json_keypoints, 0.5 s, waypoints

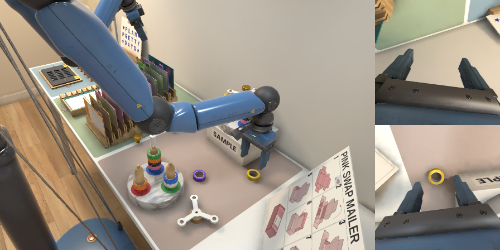R 544 -385 947, -1 1 -100, -4 100 1, 64. L 575 349 1165, 44 11 -89, 36 89 29, 94. Base. Camera -50 -795 1573, 50 64 -58, 79 -61 1
{"right": {"points": [544.7, -386.1, 1066.6, 545.2, -427.3, 946.3, 541.9, -343.5, 946.8]}, "left": {"points": [522.2, 335.5, 1272.5, 595.0, 399.8, 1181.9, 554.4, 298.4, 1149.1]}, "base": [0.0, 0.0, 0.000]}

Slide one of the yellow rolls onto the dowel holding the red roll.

{"right": {"points": [554.5, -390.4, 1019.4, 555.9, -434.0, 899.3, 552.4, -346.0, 899.6]}, "left": {"points": [521.7, 335.8, 1272.6, 594.5, 400.1, 1182.0, 553.9, 298.7, 1149.2]}, "base": [0.0, -0.1, 0.000]}
